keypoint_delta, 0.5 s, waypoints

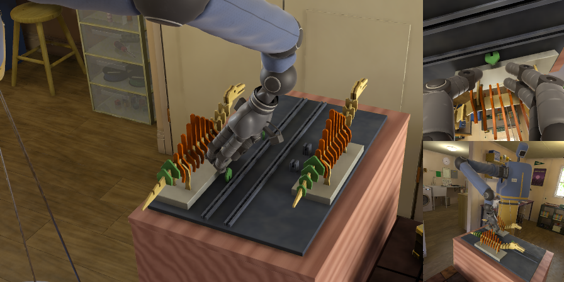R -5 854 1289, -43 88 21, -67 -15 -73, 38, tips 0 -31 177, 15 30 178, -15 30 178. Base. Camera 927, -3 53 85, 100 5 0

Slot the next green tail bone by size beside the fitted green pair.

R500530499503501504497500498t500500500i500500500m500500500 B500500500
